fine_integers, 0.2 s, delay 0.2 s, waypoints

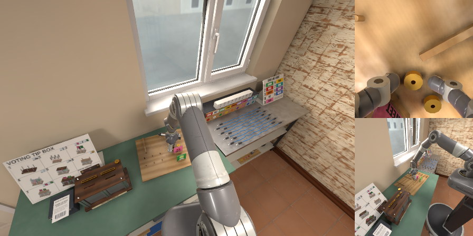R 645 85 33, 0 0 -100, 93 -37 0, 38, tips 0 -32 176, 30 125 157, 0 30 178, -30 121 160. Base. Camera 21 144 964, 71 -11 -70, -15 -99 0
64491,8485,3337,-26012,-17601,2,3834,0,-3187,17573,3034,12459,15714,0,2977,17783,-3034,12137,15997,0,0,0

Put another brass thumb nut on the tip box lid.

64488,8488,3245,-26163,-17385,-30,636,0,-1386,17092,3034,12109,16014,0,518,17045,-3034,11980,16129,47,3,2
